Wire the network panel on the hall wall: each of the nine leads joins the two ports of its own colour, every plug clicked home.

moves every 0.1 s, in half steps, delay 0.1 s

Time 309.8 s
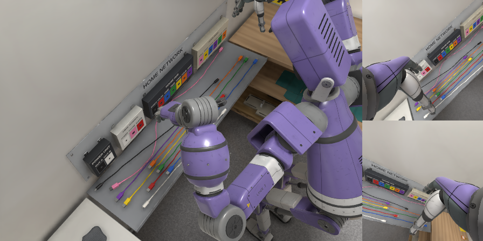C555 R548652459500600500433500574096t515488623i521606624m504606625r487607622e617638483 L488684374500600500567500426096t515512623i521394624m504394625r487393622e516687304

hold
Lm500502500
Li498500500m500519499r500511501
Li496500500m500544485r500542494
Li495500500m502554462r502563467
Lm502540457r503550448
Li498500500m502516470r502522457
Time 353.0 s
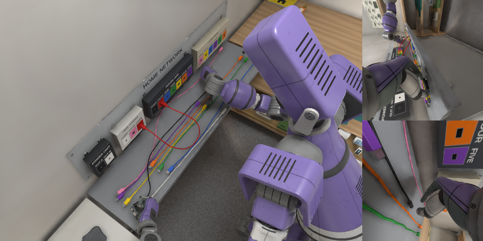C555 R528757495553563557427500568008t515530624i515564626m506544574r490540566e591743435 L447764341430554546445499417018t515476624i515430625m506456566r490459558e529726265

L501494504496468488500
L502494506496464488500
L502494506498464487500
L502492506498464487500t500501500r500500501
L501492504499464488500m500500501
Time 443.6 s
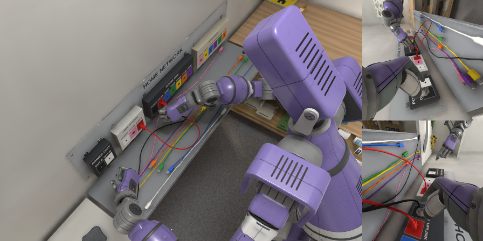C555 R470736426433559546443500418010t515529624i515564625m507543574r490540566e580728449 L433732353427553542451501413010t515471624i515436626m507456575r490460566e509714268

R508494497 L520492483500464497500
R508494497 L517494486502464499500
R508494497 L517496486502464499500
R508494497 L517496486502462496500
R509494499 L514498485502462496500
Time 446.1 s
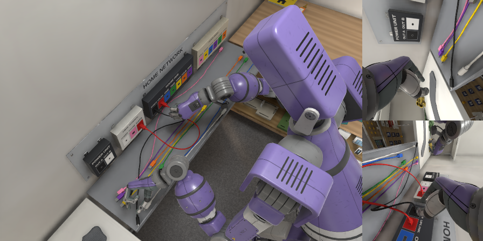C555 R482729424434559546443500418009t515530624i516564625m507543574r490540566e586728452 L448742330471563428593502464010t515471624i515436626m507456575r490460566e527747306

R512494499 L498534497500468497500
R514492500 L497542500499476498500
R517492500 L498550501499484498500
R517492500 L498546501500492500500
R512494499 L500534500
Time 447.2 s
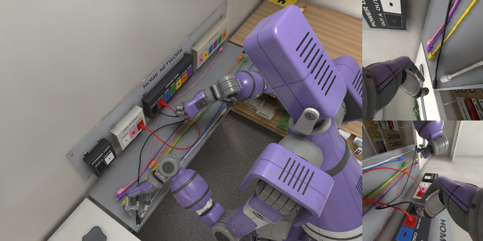C555 R487727423434559546443500418009t515530624i516564625m507543574r490540566e589727454 L448756329489563423599500486010t515471624i515436626m507456575r490460566e528749315

L497516517491506501500
L497524524485510503500t500496500
L497530524482510503500t500499500i500503499
L497530517487508502500t501495499i501507498m500500498r500500499
L499526508t500501500i500501500m499500500r499500500
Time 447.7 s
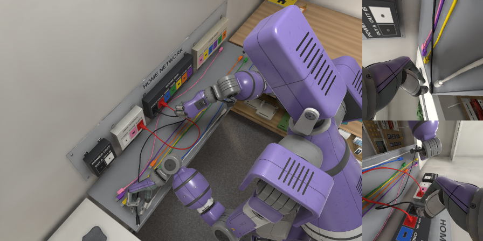C555 R487727423434559546443500418009t515530624i516564625m507543574r490540566e589727454 L447761334484555418598500481002t515466624i516442625m506456575r490460566e529749316

L500520503t500496499i500503499m500500499r500500499
L500514500t499500501i499496501m500500501r500500501
L500508500
Li499495501
L500502500499500498500
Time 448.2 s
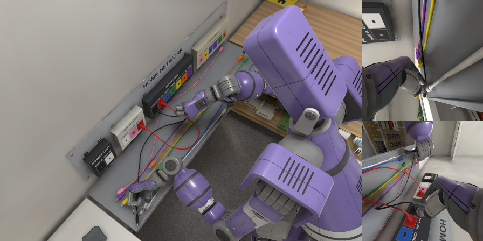C555 R487727423434559546443500418009t515530624i516564625m507543574r490540566e589727454 L447765335482553417598500479000t515464624i516444625m506456574r490460566e529750316

Lt501501500
hold
Lt502503500i500497500
L494502502t502509500i499492500
L491502504t502510500i499491500
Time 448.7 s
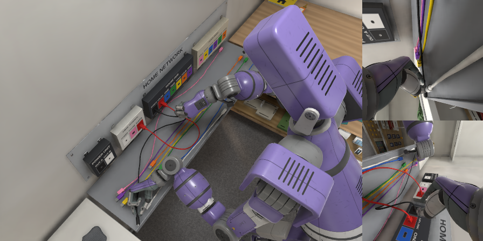C555 R487727423434559546443500418009t515530624i516564625m507543574r490540566e589727454 L447765335482553417598499479001t514465624i516441625m506456575r490460567e529750316

L493500505t501509499i499492500
Li500497500
Lt501503500i500501500
Lt501501500
L501500494t501499501i500502500
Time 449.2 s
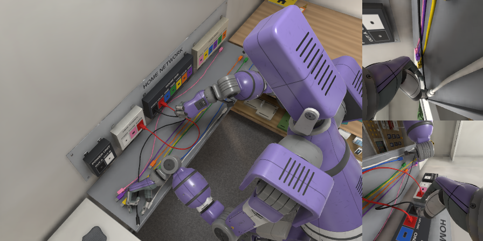C555 R487727423434559546443500418009t515530624i516564625m507543574r490540566e589727454 L446765335482553417598499479016t515476624i515433625m506456575r490460567e528749317

L502500489t501498501
L503500483t501497501
L503502481
L503502481t501498500
L504502485t501498500
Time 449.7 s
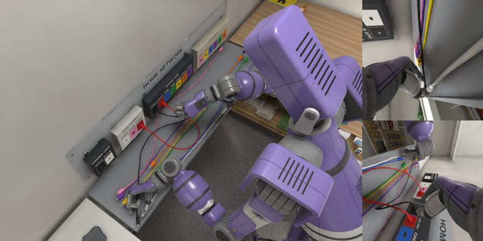C555 R487727423434559546443500418009t515530624i516564625m507543574r490540566e589727454 L446765332482553417598500479013t515473625i515434625m506456574r490460567e530749314

hold
hold
hold
L500500497
L501500494500502500500t501501500
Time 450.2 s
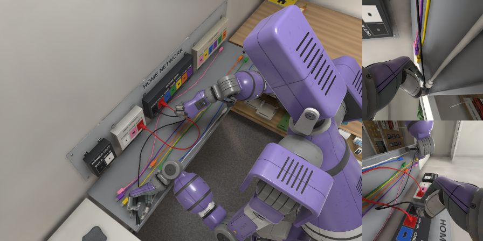C555 R487727424434559546443500418009t515530624i516564625m507543574r490540566e589727454 L447765331482553417598499479010t515471624i515434625m506456574r490460567e530750313

hold
hold
Lt500503500
hold
Lt500500501i500502500
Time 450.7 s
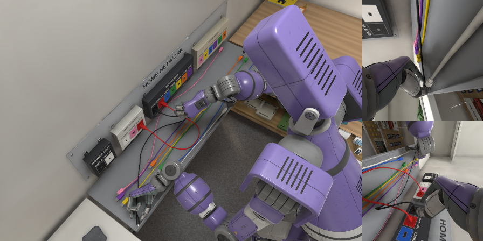C555 R487727424434559546443500418009t515530624i516564625m507543574r490540566e589727454 L447765330482553417598499478009t516470624i515434625m506456574r490460567e531750312

Lt499498501i500504500
Lt499497500i500504500
Lt500495500i500505500
Li500505500
Lt500496500i501505500
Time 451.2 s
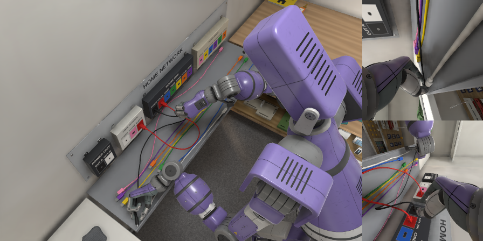C555 R487727423434559546443500418009t515530624i516564625m507543574r490540566e589727454 L447765330482553417598499478004t515466624i515439626m506456574r490460567e531750312

Li501504499r500500499
Lt501492497i502509497m500500497r500500497
Lt501487495i502514495
Lt502487495i502513495m500500497r500500497
L501498502t501486495i502514495m500500497r500500497
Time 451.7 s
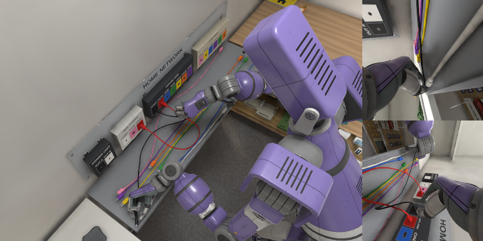C555 R487727423434559546443500418009t515530624i516564625m507543574r490540566e589727454 L447765330482553417598500478001t515465624i516441625m506456572r490460564e531750312

L502486506t501490497i501510497m500500497r500500497
L503470515t501493499i501505499m500500497r500500497
L505454521500502500500t501493498m500500497r500499497
L504446524502508499500i501506498m500500497
L506448523504518499500m500500497
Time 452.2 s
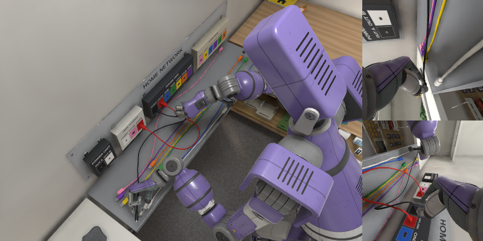C555 R487727423434559546443500418009t515530624i516564625m507543574r490540566e589727454 L448758333481553417597499477002t515465624i516441626m506456567r490459559e529749314

L507458517506528498500
L508468511505534497500
L507472507505536497500e503496449
L506476505508536497500
L505476507508538497500t502492498i501507498r500499499
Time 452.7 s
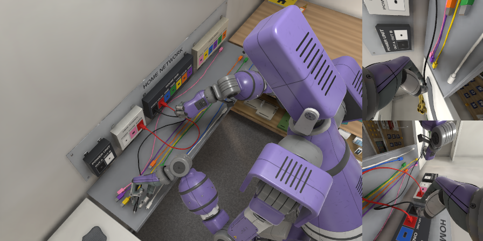C555 R487727423434559546443500418009t515530624i516564625m507543574r490540566e589727454 L449749337461558428587499451002t515465624i516441625m507456565r490459558e530749308

L505478507505536497500t502493498i501506498
L505478507505538497500t502492498i501507498
L503478505505538497500t501493498i501506498
L503478505502536496500t501492498i501507498
L502478506502536496500t501493498i501506498
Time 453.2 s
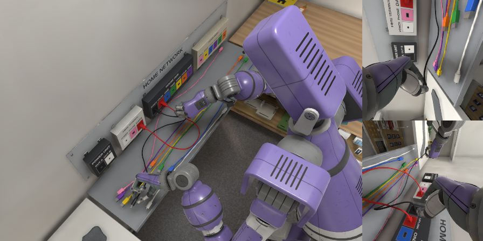C555 R487727423434559546443500418009t515530624i516564625m507543574r490540566e589727454 L449743340441562448566499425002t516465624i516441625m507456565r490458557e530745294

L500478507503536498500
L499478508503538498500t501492498
L499480508500538497500
L496480508500538497500
L494482509502540499500i501507498
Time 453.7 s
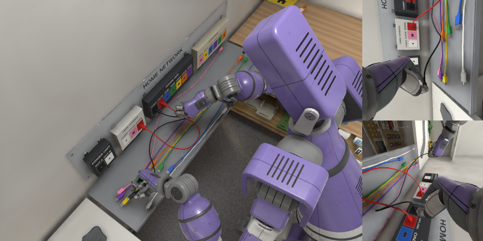C555 R487727423434559546443500418009t515530624i516564625m507543574r490540566e589728454 L449737343429564471537499407002t516465624i516441625m507456565r490458557e527737280

L491484509502538499500t501491497i501508497m500500499
L490486510500538500500t501492498i501507498
L487488509501538502500t501493498i501506499
L485492510501538502500
L482494510501538502500m500500501
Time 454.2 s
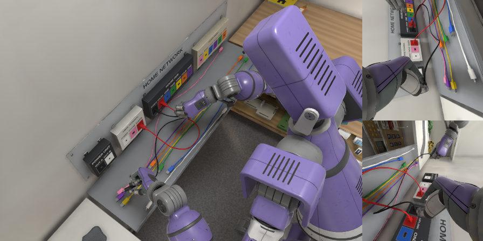C555 R487727423434559546443500418009t515530624i516564625m507543574r490540566e589728454 L446733346423564498503500400002t516465624i516440626m507456564r490458557e523724267

L480496509500538503500
L479500508501538504500i501508498
L479502508502538503500i500507498e474452487
L479502508503536505500
L479502508503536505500
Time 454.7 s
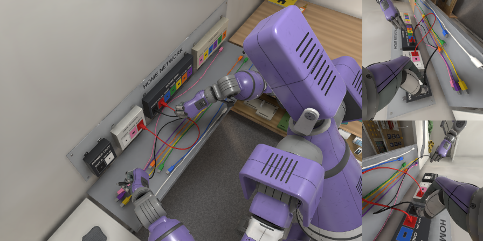C555 R487726423434559546443500418009t515530624i516564625m507543574r490540566e589727454 L440733349425561524469500405002t516465624i516441626m507456565r490458557e515709260

L479504508503538505500
L480504509503538505500
L479506512505536507500t500493498
L478506513505536507500
L476508514503532505500
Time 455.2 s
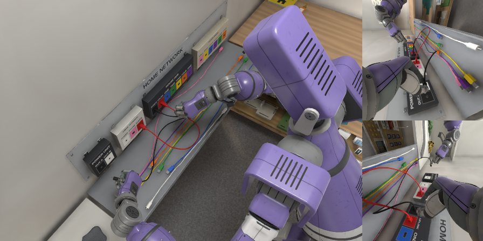C555 R487727423434559546443500418009t515530624i516564625m507543574r490540566e589727454 L435734353434556550440501420002t516465624i516441626m507456565r490458557e509711266

L473510517503528505500
L468514520502520503500
L464516525501512502500
L469514522
L477512519
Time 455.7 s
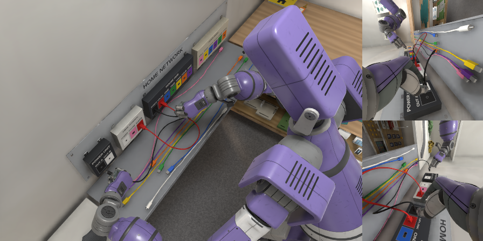C555 R487727423434559546443500418009t515530624i516564625m507543574r490540566e589727454 L427737359444553563426500433002t515465624i516441626m507456565r490458557e500716280

L489506508
L495502503
L500500500
hold
L500500500500502500500
L494498502496508498500
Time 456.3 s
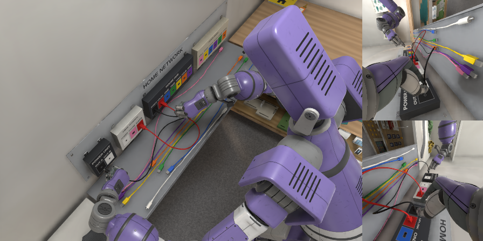C555 R487727423434559546443500418009t515530624i516564625m507543574r490540566e589727454 L425738360443553563426500433002t515465624i516441626m507456565r490458557e497717284

L487498506495512496500
L486498508494514495500
L486498508494512495500
L489496505496508498500
L492500506
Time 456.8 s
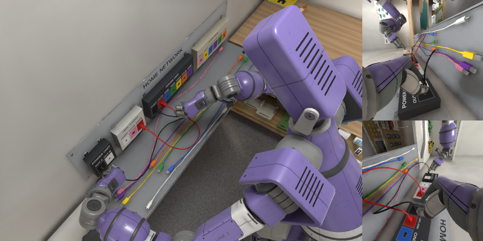C555 R487727424434559546443500418009t515530624i516564625m507543574r490540566e589727454 L422738362451558566420500440002t515465624i516441626m507456565r490458557e491714291

hold
hold
Lt500493498i502509497
Lt500491497i502510496m500500499
Lt500488496i502513495r500499499
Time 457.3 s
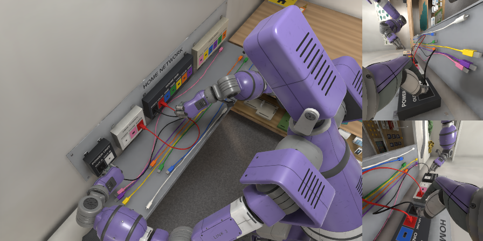C555 R487727423434559546443500418009t515530624i516564625m507543574r490540566e589727454 L422738362452558566419500442001t516465624i516441626m507456565r490458557e490713293

L495500503t500485495i502515494m500499498
L492500506t501483494i503517494
L490500507r500500499
L489500508t500484494
L487500509i502518493
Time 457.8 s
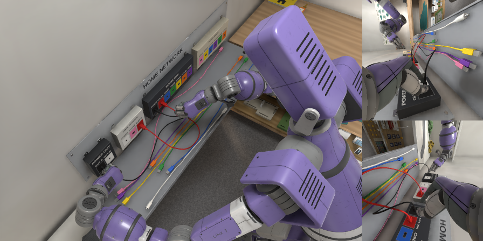C555 R487726423434559546443500418009t515530624i516564625m507543574r490540566e589727454 L421738363452558566419500441001t517463624i517441626m507455563r490457556e489713294

L487502509
L490500510t498487495
hold
L495500506t495488496
L497502507
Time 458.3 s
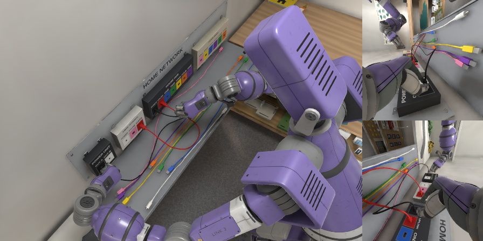C555 R487726423434559546443500418009t515530624i516564625m507543574r490540566e589727454 L419738363453558566419500442000t519462623i516441626m507455563r490457556e488712296

hold
hold
hold
L500500503t498493498i502510497
L500500500t501500500i500501500
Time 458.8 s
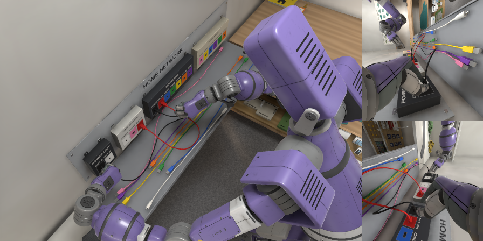C555 R487726423434559546443500418009t515530624i516564625m507543574r490540566e589727454 L420738363452558566419500442000t518462624i516441626m507455563r490457556e489712295

L500500500t500501500i500499500
L502502499t500501500i500499500
L507502495t499502500i499498500
L511502492t499502500i499498500
L513502491
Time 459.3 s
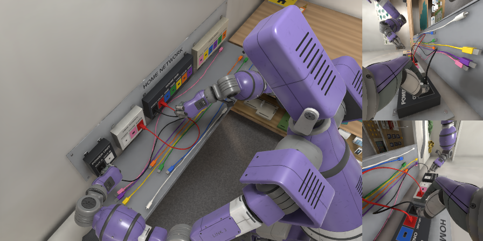C555 R487727424434559546443500418009t515530624i516564625m507543574r490540566e589727454 L420738363452558566419500442004t518465624i515438626m507455563r490457556e489713294

L511500492t499502500i500499499m500500502r500501503
L507502495t498503500m500501506r500502506
Lm500501504r500503507
Lt498502500m500501507r500501506
Lr500500504
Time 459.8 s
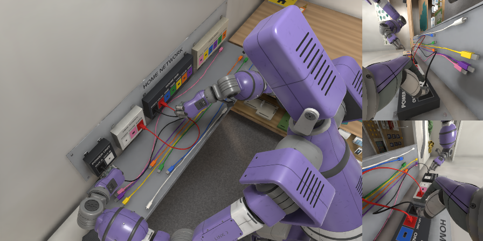C555 R487727423434559546443500418009t515530624i516564625m507543574r490540566e589727454 L422738361452558566419500441008t516469624i515436625m507456568r490460562e491713291

Lm499500505e500494493
L503502500500490500500
L504502502500478500500m500500502r500500501
L505502504500470500500m500500501
L505502504500470500500
